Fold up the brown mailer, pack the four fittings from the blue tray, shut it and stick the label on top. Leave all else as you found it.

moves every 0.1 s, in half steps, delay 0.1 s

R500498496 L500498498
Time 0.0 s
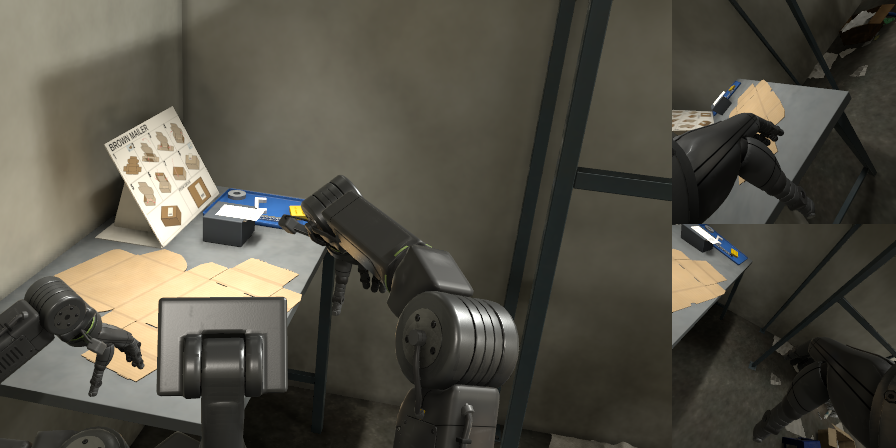C523 R515630493500600500553500585081t513490603i518589604m503590605r489590602l476588586e534593404 L419683508500600500447500415080t513510603i518411604m503410605r489410602l476412586e362673439

R500496496 L500496498
R500490496e498492502 L500488496e500490500
R500478496e498480502 L500478496e500480500
R500466496e498466502 L502466496e500466498
R500454496e500456502 L502454498e500456500
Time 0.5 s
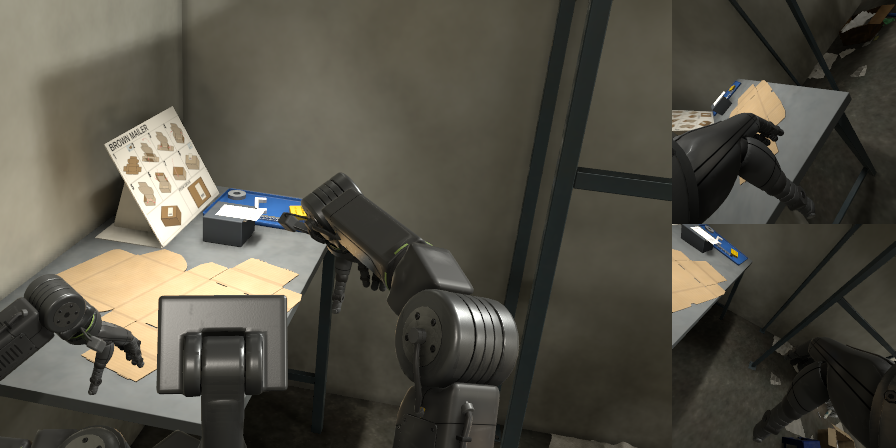C523 R515629493500600500553500585081t513490603i518589604m503590605r489590602l476588586e534592404 L419681508500600500447500415080t513510603i518411604m503410605r489410602l476412586e362672439

R502444498e498450502 L500444498e500448502
R502434498e498448504 L500434498e502444506
R502434498e498446504 L500432498e500442504
R500438496e498446502 L500436496e500444502
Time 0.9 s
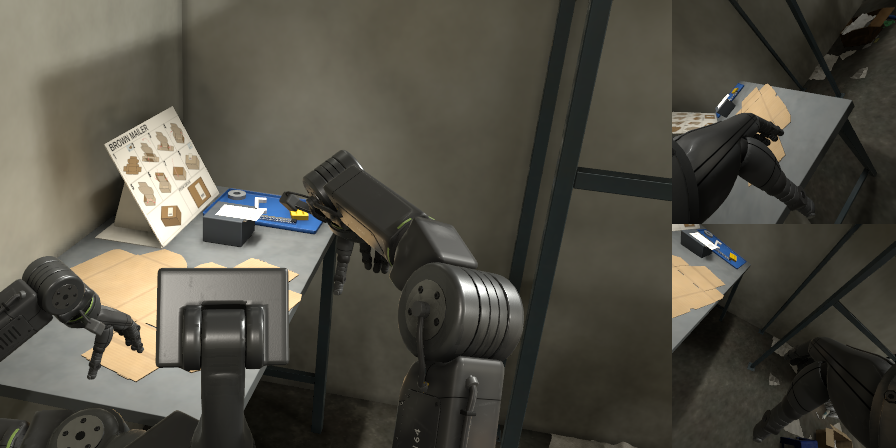C523 R515620493500600500553500585081t513490603i518589604m503590605r489590602l476588586e534584404 L419673508500600500447500415080t513510603i518411604m503410605r489410602l476412586e362664440

R500444496e498446502 L500442496e500444500
R500444496e498446502 L500444496e500446500
R500446496e498446502 L500446498e500448500
R500444496e498446502 L502446498e500446500
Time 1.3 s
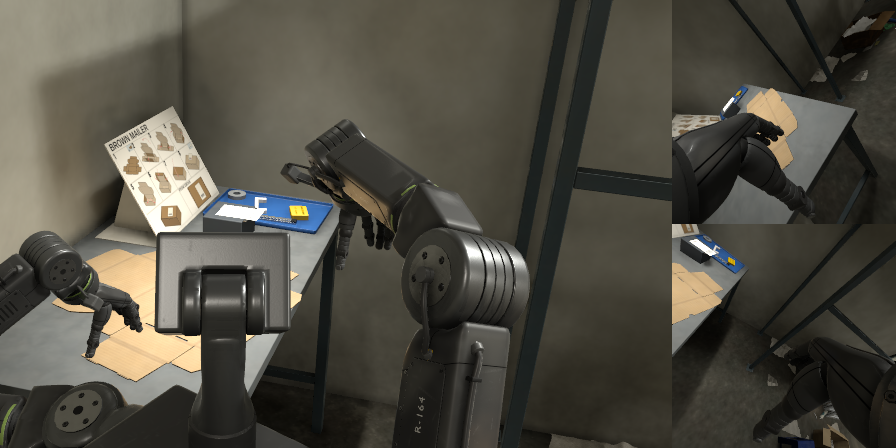C523 R515611493500600500553500585081t513490603i518589604m503590605r489590602l476588586e534575404 L419663508500600500447500415080t513510603i518411604m503410605r489410602l476412586e362654440

R500448496e500446502 L502448498e500448500
R500444496e500446502 L502444496e500446500
R500444496e498446502 L500442496e500444500
R502444496e498446502 L500442496e500446500
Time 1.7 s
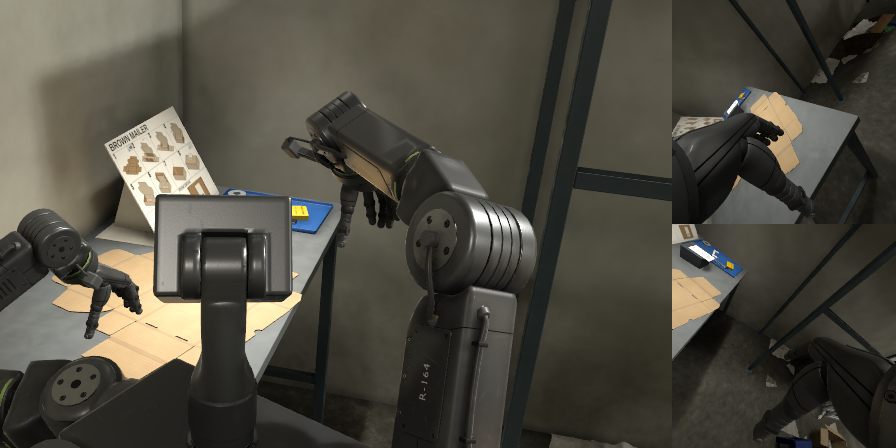C523 R515602493500600500553500585081t513490603i518589604m503590605r489590602l476588586e534566404 L420654508500600500447500415080t513510603i518411604m503410605r489410602l476412586e362645440

R502444496e498446502 L500442498e500444500
R500446496e498446502 L500446498e500448500
R500446498e498446502 L500446498e500446500
R500446498e498446502 L500446496e500448498
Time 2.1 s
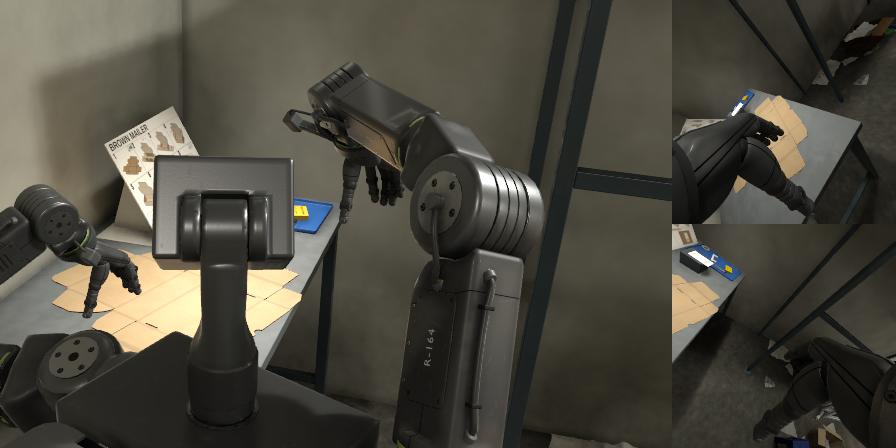C523 R515593493500600500553500585081t513490603i518589604m503590605r489590602l476588586e534557404 L419645508500600500447500415080t513510603i518411604m503410605r489410602l476412586e362636440

R500442496e498446502 L500442496e500444500
R500444496e500446502 L500442496e500446500
R500444496e500446502 L502444496e500446500
R502444496e500446502 L502444496e500446500
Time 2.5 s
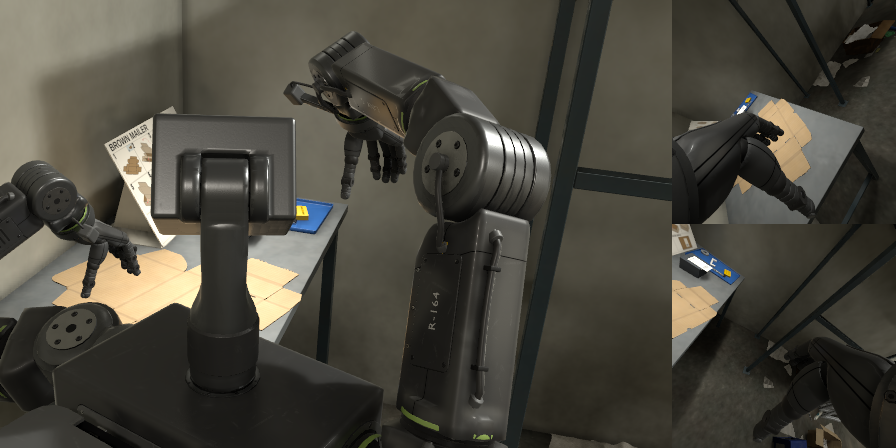C523 R515583493500600500553500585081t513490603i518589604m503590605r489590602l476588586e534548404 L419636508500600500447500415080t513510603i518411604m503410605r489410602l476412586e362627440

R502444496e498446502 L500444496e500446500
R502444496e498446502 L500444498e500446500
R500450496e498446502 L500450498e500446496
R500458496e500448502 L500458496e498450494
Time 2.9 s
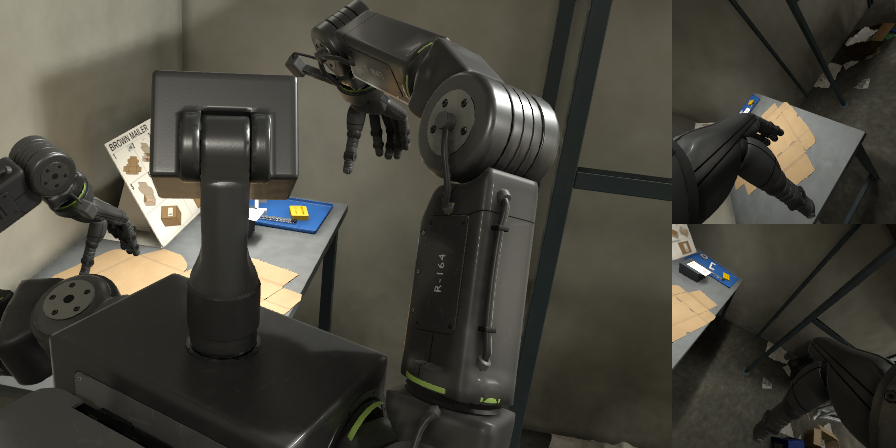C523 R515575493500600500553500585081t513490603i518589604m503590605r489590602l476588586e534539404 L419627508500600500447500415080t513510603i518411604m503410605r489410602l476412586e362618440

R500472496e500460502 L500470496e498462494
hold
hold
hold
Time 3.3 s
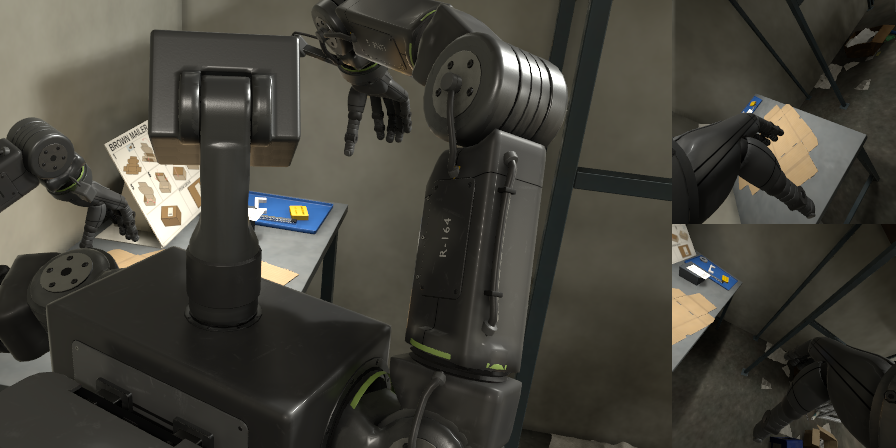C523 R515569493500600500553500585081t513490603i518589604m503590605r489590602l476588586e534532404 L419622508500600500447500415080t513510603i518411604m503410605r489410602l476412586e362611439

R500496496
hold
hold
B501499501
B502497505
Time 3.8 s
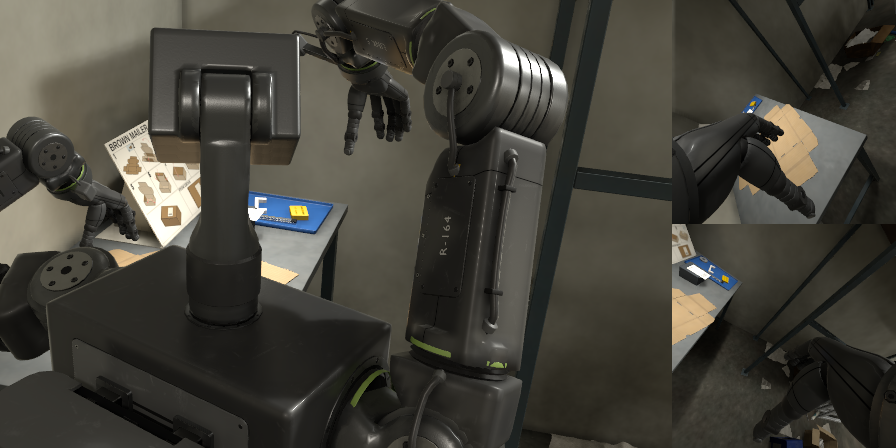C523 R515569493500600500553500585081t513490603i518589604m503590605r489590602l476588586e534531404 L419622508500600500447500415080t513510603i518411604m503410605r489410602l476412586e362611439

B505493510
B509489516
L504496496 B512485522
B515481529
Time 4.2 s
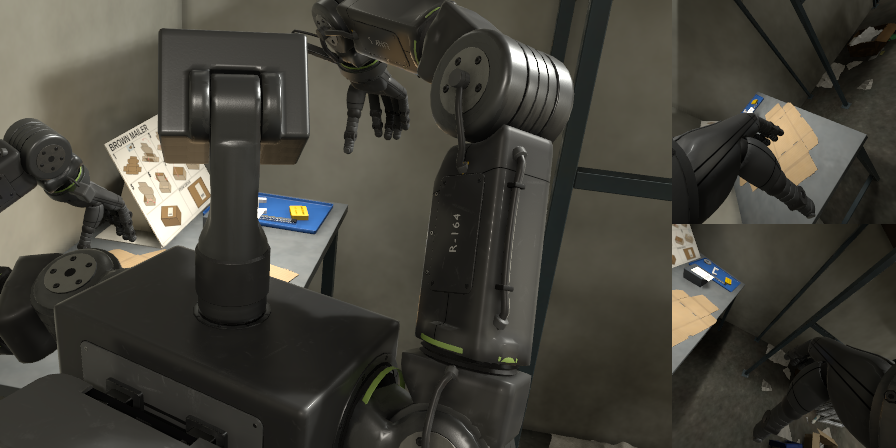C523 R514569495500600500551500586081t513490603i518589604m503590605r489590602l476588586e537531405 L419622506500600500450500414080t513510603i518411604m503410605r489410602l476412586e364611437

B518477534
B522473540
B525470545
B528467551
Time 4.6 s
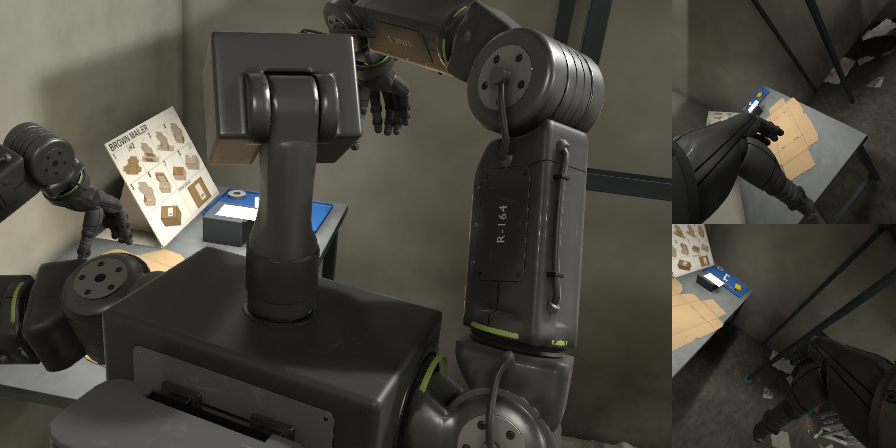C523 R515569500500600500542500591081t513490603i518589604m503590605r489590602l476588586e546531413 L419621502500600500459500409080t513510603i518411604m503410605r489410602l476412586e370611428

B530464555
B533461560
B536458564
B538455569
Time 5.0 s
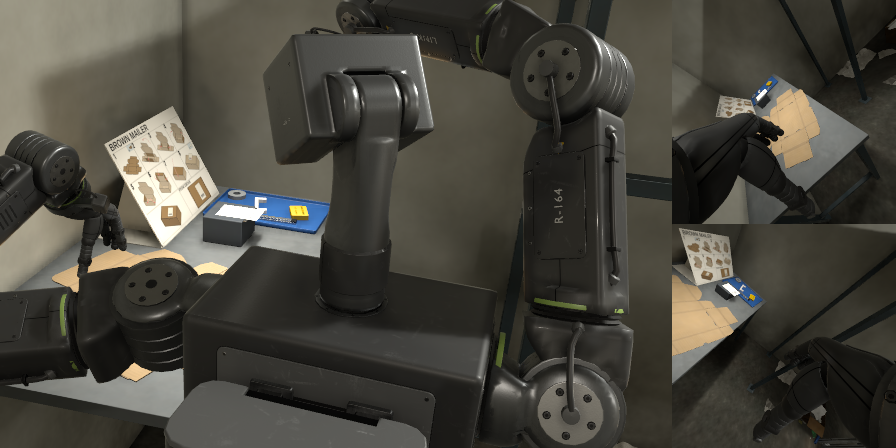C523 R515569509500600500526500596081t513490603i518589604m503590605r489590602l476588586e559531427 L420621495500600500474500403080t513510603i518411604m503410605r489410602l476412586e383611415

B540453573
B543451576
B545449579
R502500502 B546447582
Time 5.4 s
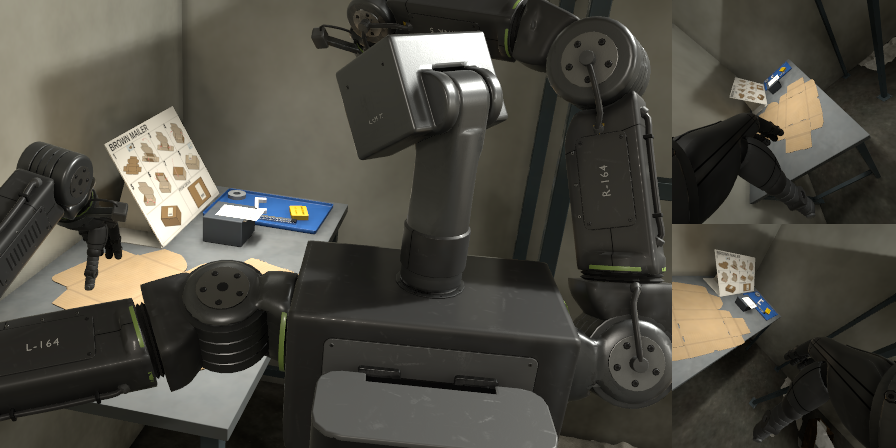C523 R514569520500600500506500600081t513490603i518589604m503590605r489590602l476588586e573531448 L423621486500600500495500400080t513510603i518411604m503410605r489410602l476412586e403611401

B548445585
B549444587
B551443589
B551443590
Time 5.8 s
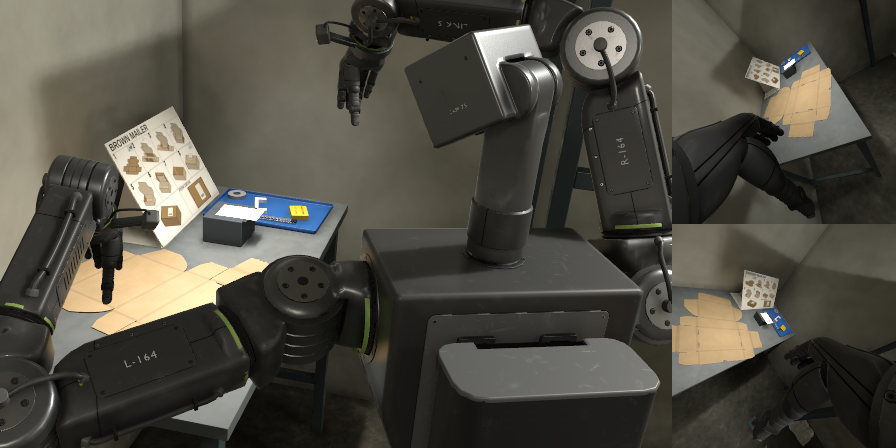C523 R509569532500600500481500598081t513490603i518589604m503590605r489590602l476588586e583532476 L429621478500600500519500402080t513510603i518411604m503410605r489410602l476412586e430611390

B552442591
B552442591
B552442592
B552442591
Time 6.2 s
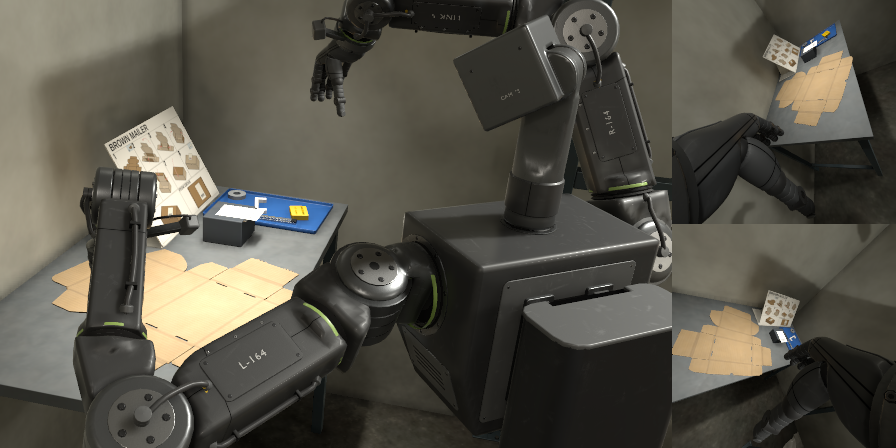C523 R500569543500600500457500590081t513490603i518589604m503590605r489590602l476588586e586532508 L437621470500600500543500410080t513510603i518411604m503410605r489410602l476412586e460611385

B552442591
B551443589
B550444588
B548445586
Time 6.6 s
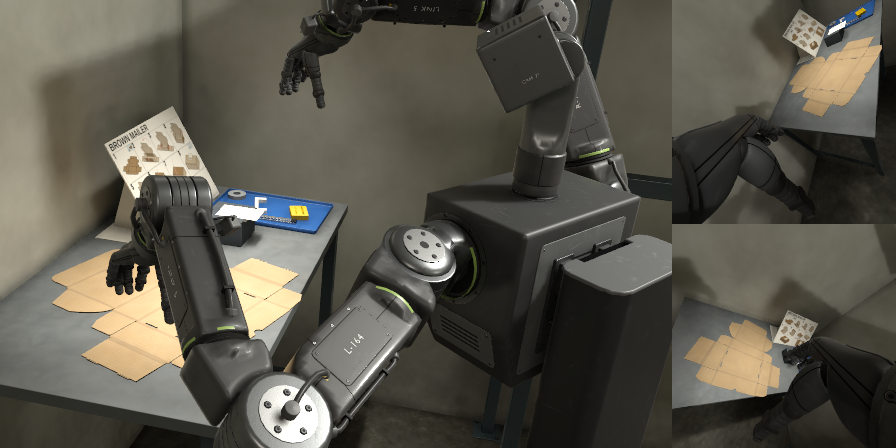C523 R489569552500600500435500576081t513490603i518589604m503590605r489590602l476588586e581532540 L446621465500600500565500424080t513510603i518411604m503410605r489410602l476412586e491611389

B547446584
B546448581
B544450578
B542452575
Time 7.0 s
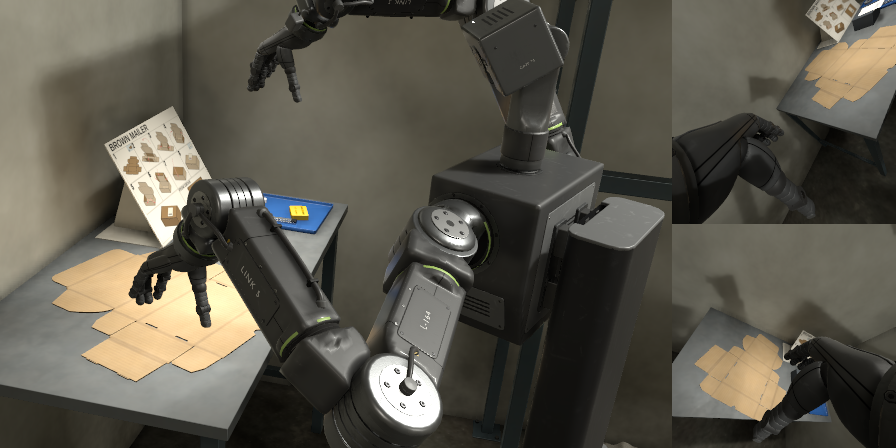C523 R477569557500600500419500559081t513490603i518589604m503590605r489590602l476588586e569532567 L456621462500600500581500441080t513510603i518411604m503410605r489410602l476412586e517611399

B539454571
B537456567
B535459562
B532462558
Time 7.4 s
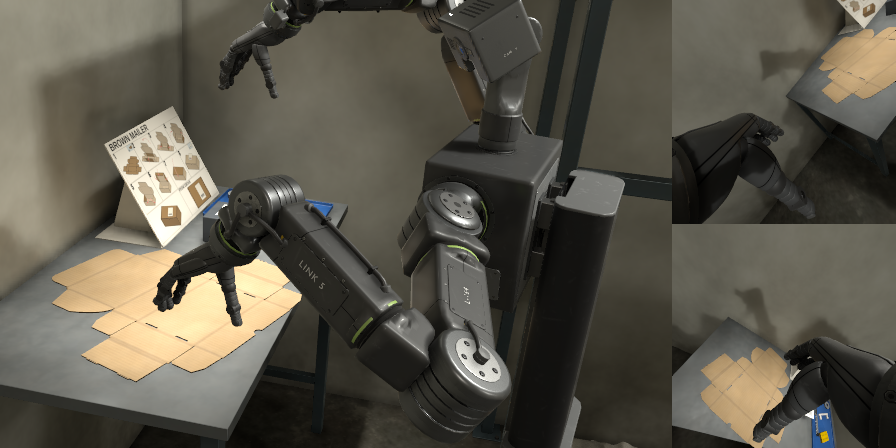C523 R466569559500600500409500542081t513490603i518589604m503590605r489590602l476588586e554532588 L464621462500600500591500459080t513510603i518411604m503410605r489410602l476412586e538611413

B529465553
B526468548
B523472543
B520476537
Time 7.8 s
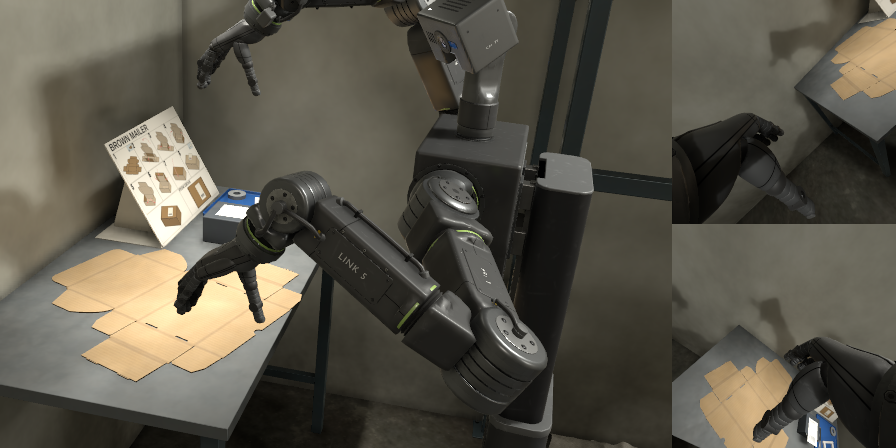C523 R458569559500600500404500528081t513490603i518589604m503590605r489590602l476588586e540532601 L470621463500600500596500473080t513510603i518411604m503410605r489410602l476412586e551611426

B517479532
B514482526
B510486520
B507491513
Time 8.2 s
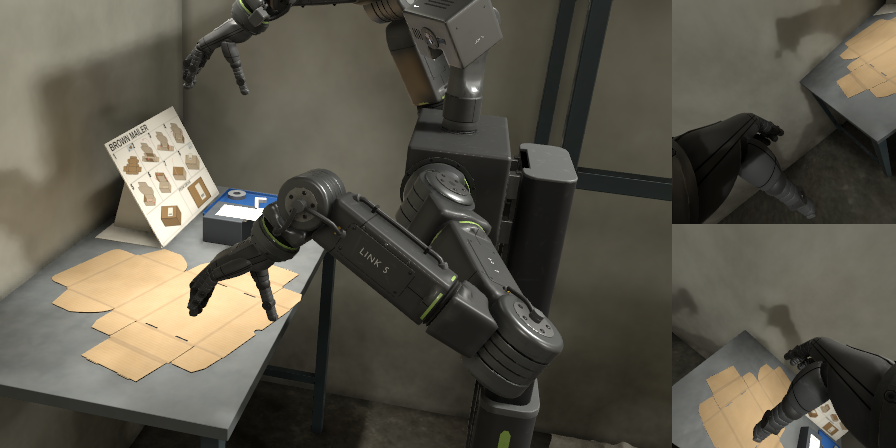C523 R453569558500600500402500519081t513490603i518589604m503590605r489590602l476588586e530531608 L474621464500600500598500481080t513510603i518411604m503410605r489410602l476412586e558611434

B504495508
hold
hold
hold
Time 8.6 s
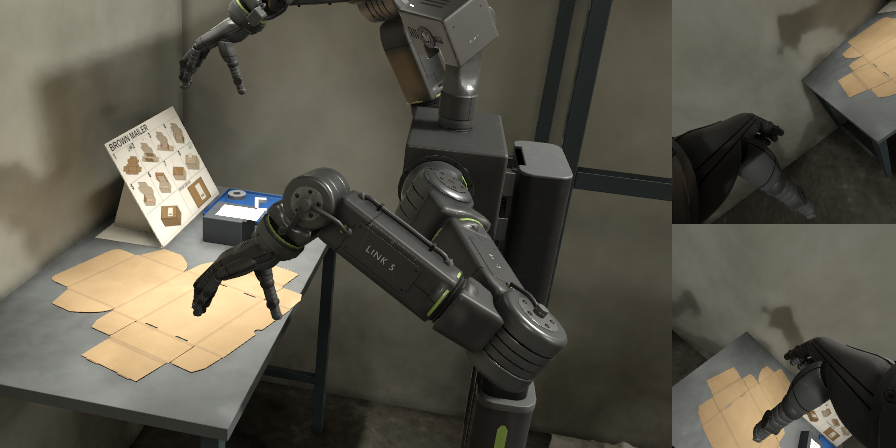C523 R452569558500600500401500517081t513490603i518589604m503590605r489590602l476588586e527531610 L475621464500600500599500483080t513510603i518411604m503410605r489410602l476412586e560611437

hold
hold
hold
hold
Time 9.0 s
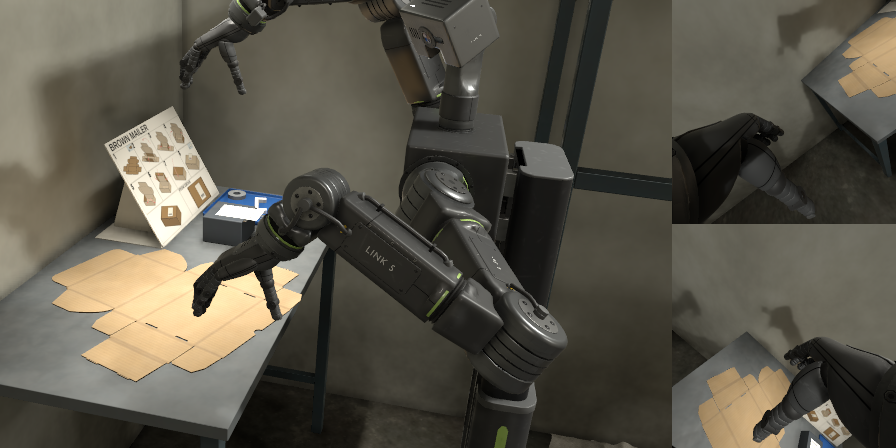C523 R452569558500600500402500517081t513490603i518589604m503590605r489590602l476588586e527531610 L475621464500600500599500483080t513510603i518411604m503410605r489410602l476412586e560611437

hold
hold
Lt512493502i500495498m500498500
Lt538470498i502485492m500488498r499495498l499499499
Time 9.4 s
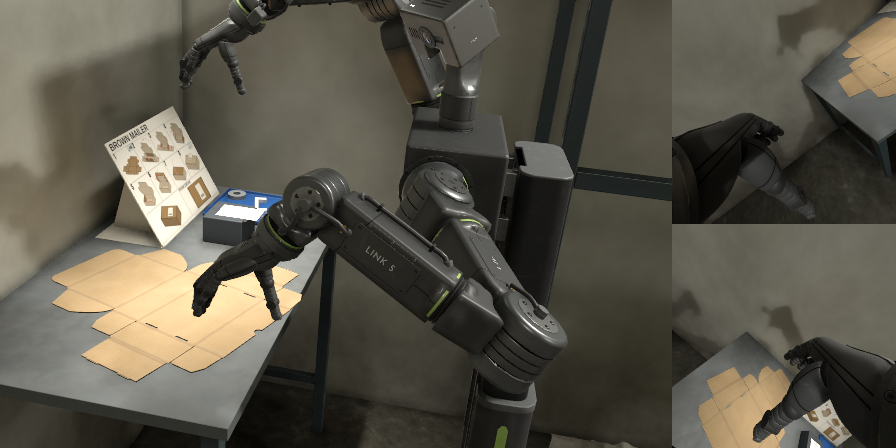C523 R452569558500600500402500517081t513490603i518589604m503590605r489590602l476588586e527531610 L475621464500600500599500483080t513510603i518411604m503410605r489410602l476412586e560611437

Lt550445484i503478487m500477493r498486494l497497498
Lt535427467i504476481m500469485r497475485l494491493
Lt502430461r497480488l492486488
Lt483453473m500488491r498484487l493487487
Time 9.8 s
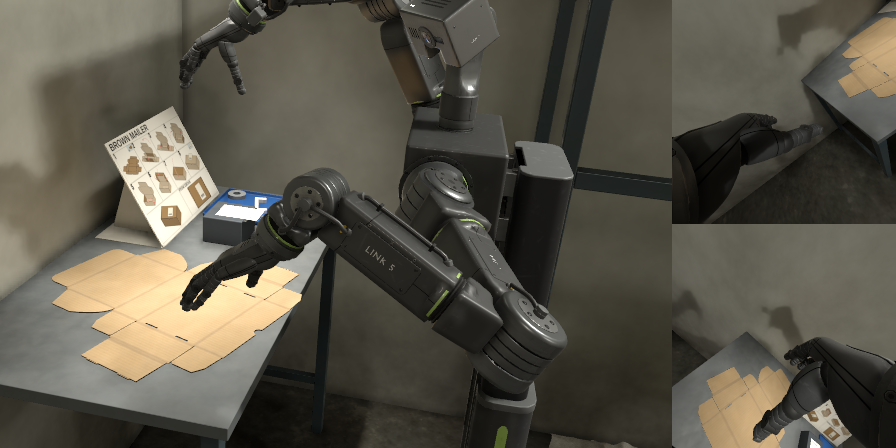C523 R452569558500600500402500517081t513490603i518589604m503590605r489590602l476588586e527531610 L475621464500600500599500483050t569447582i521387590m503382595r487391592l473408583e560611437

Lm500493493r499491492
Lt489493498
Lt495497499i501497496
Rt512507502i500505498m500502500
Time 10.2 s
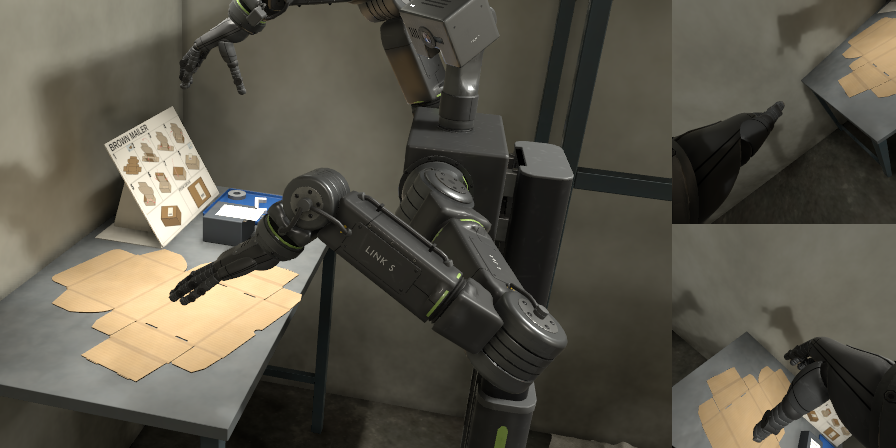C523 R452569558500600500402500517081t513490603i518589604m503590605r489590602l476588586e527531610 L475621464500600500599500483023t549414563i522384586m503372587r485378582l467399575e560611437

Rt538530498i502515492m500512498r500506498l499501499
Rt550556484i503522487m500523493r498513494l497503498 Lt501500500i500496495
Rt535573467i504524481m500531485r497525485l494509493
Rt502569461r497520487l492514488
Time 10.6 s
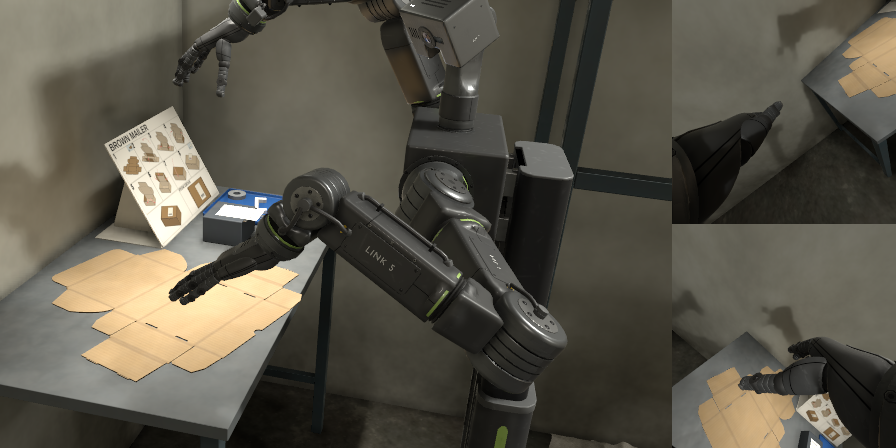C523 R452569558500600500402500517066t559528597i520606596m503607601r488599598l475588586e527531610 L475621464500600500599500483023t548413562i522382585m503372586r485378582l467399574e560611437

Rt483546473m500512491r497517487l493513487 Lt499500500
Rt484521488m500506494
Rt491506499i501501499m500498501r499503497l498504495
Rt494496507i502493506m501462517r501482512l499498501
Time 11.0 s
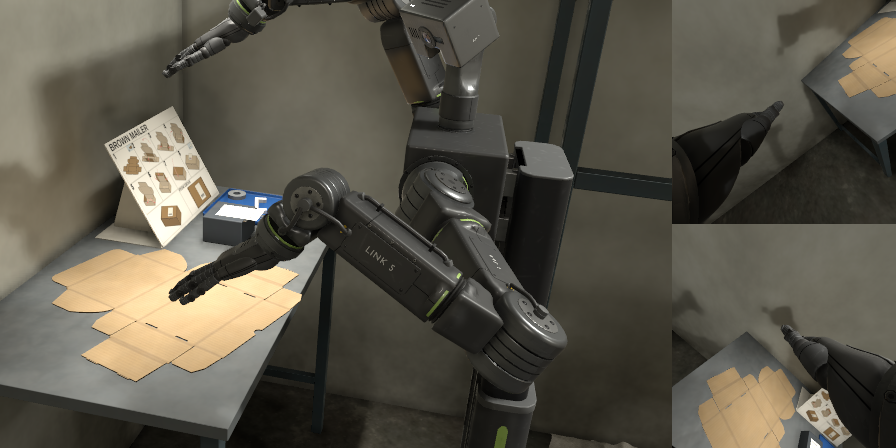C523 R452569558500600500402500517024t551585564i522616587m503626589r485620584l468600575e527531610 L475621464500600500599500483024t548413562i522382584m503372586r485378582l467399574e560611437

Rt491489512i502483512m501419503r504436514l504467513 Lt498499500
Rt484485513i502484511m501418468r506415483l511437498
Rt480489508i501485507m501449449r505435454l513438469 Lt501500500
Rt483493503i500491503l504465459 Lt501500500
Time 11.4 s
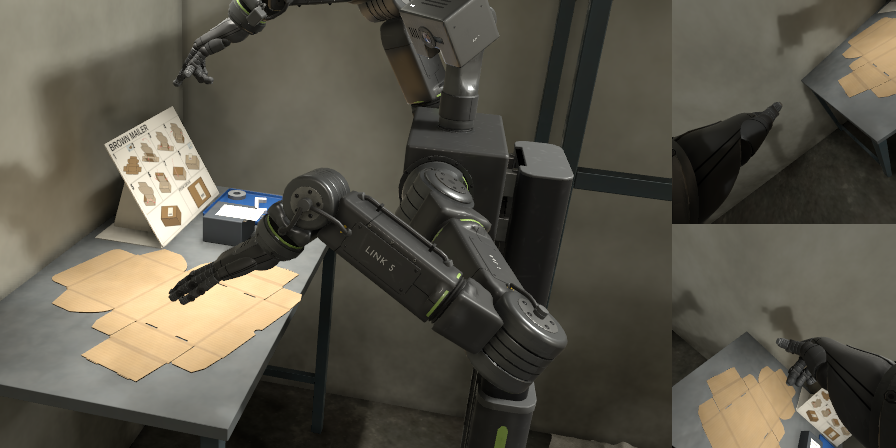C523 R452569558500600500402500517000t540572579i524597601m504538580r490542586l477550584e527531610 L475621464500600500599500483023t546412562i522382584m503372586r485378582l467399574e560611437

Rt490494500i500493502m500499485l505493472
Rt492495500i501500499r500500494l503501490 Lt499500500l499498498
Rt497494496r500501496l501501496 Lt501500500i501500500
Rt499494497m500500499 L502500500t499500500i501500500
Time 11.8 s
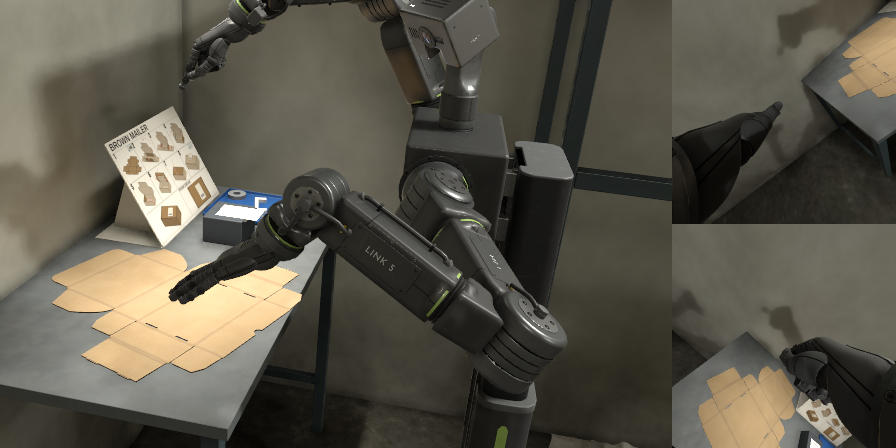C523 R452569558500600500402500517000t529570582i523589604m504534554r491531552l481531547e527531610 L475621464500600500599500483023t547413562i522382584m503372586r485378582l467398573e560611437

L498504494502498500500i500500499l500498498
Rt499498499i501503498 L495510484508494501500i500500499e500518504
Ri501503498 L490520473512490503500e504532506
Ri501503498 L487532461518488503500i500496495e503546510
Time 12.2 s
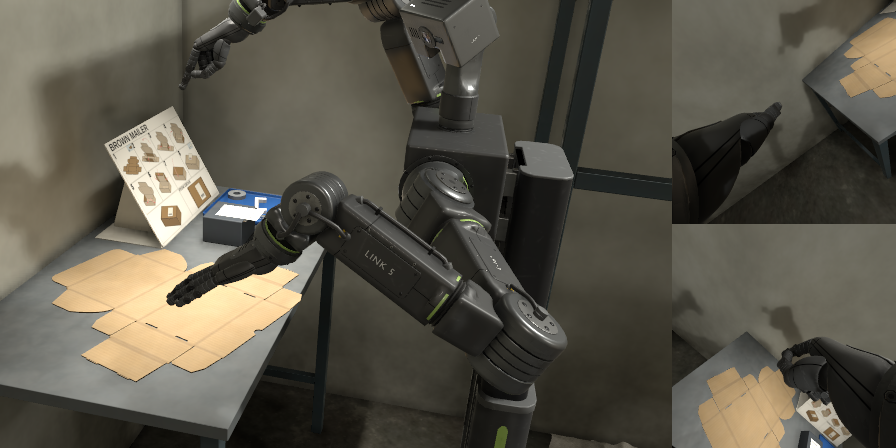C523 R452569558500600500402500517000t528566579i524589604m504534554r492531550l481532545e527531610 L474623463500600503599500485022t546413562i522384587m503372586r485378582l467396571e560612437

L481548455522486504500e501556514
Ri500503498 L474564450526484502500e497570518
Ri500503498 L467584451530484502500e488580523
Ri500503498 L459606461532484500500e478592530
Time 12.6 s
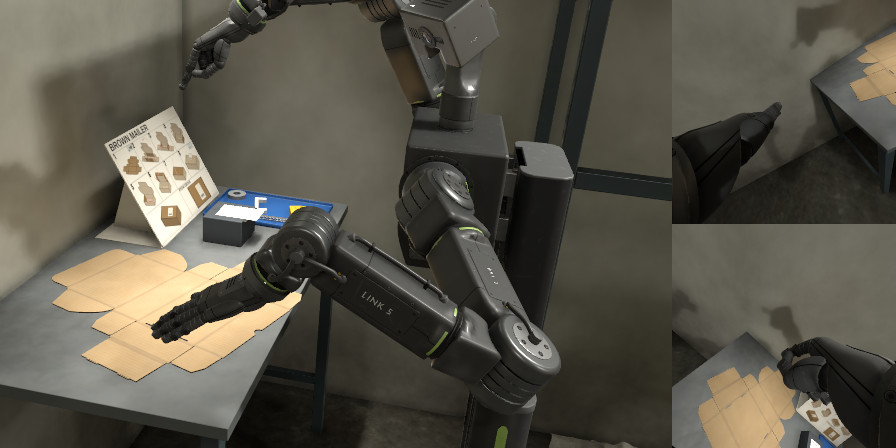C523 R452569558500600500402500517000t528565579i524589604m504534554r492531550l481532545e527531610 L470631455498599516600503493023t546413562i522382585m503372586r486378582l467396571e560621439

Ri501503498 L449628478534486498500e467602538
Ri501503498 L438646503536490497500e450608547
Ri501503498 L425662535538498495500e434610555
Ri500503498 L411668572536506495500e417606566
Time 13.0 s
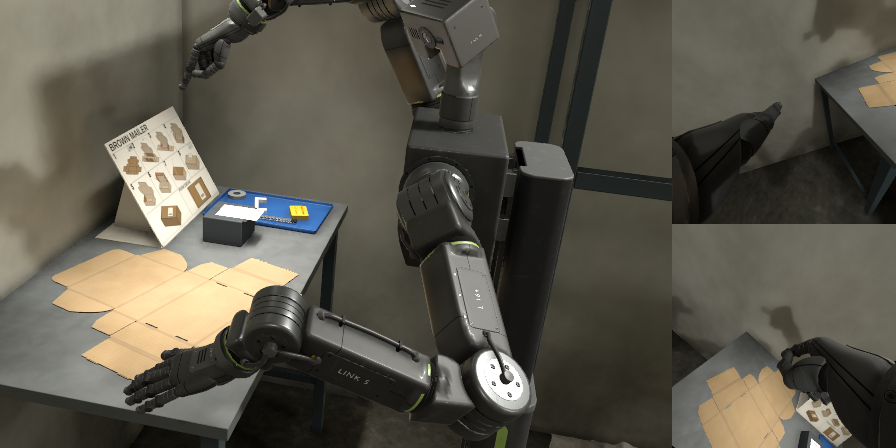C523 R452569558500600500402500517000t528565579i524589604m504534554r492531550l481532545e527532610 L461652452498594535600502501023t546413562i522382584m503372586r485378582l467396571e556636445

Ri500504498 L397668615532514494500e398598575
L386658656527522494500e382586584
L382640694518530495500e367572591
L379616722510538499500e357552596
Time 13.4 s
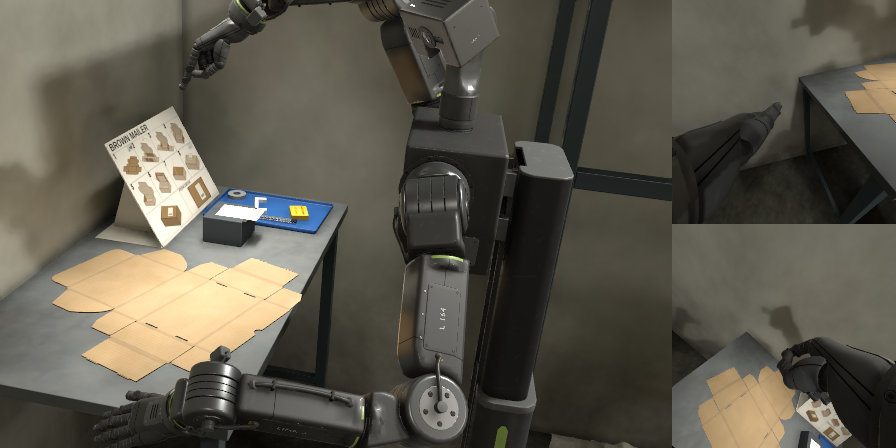C523 R452569558500600500402500517000t528565579i524589604m504534554r492531550l481532545e528531610 L445680471506585552600498492023t546413562i522382584m503372586r485378582l467396571e540653456

L386588738500546502500e352530599
L396560741490550505500e350508601
L407534734481552511500i500501500e354486600
L418514715475552516500e363468596
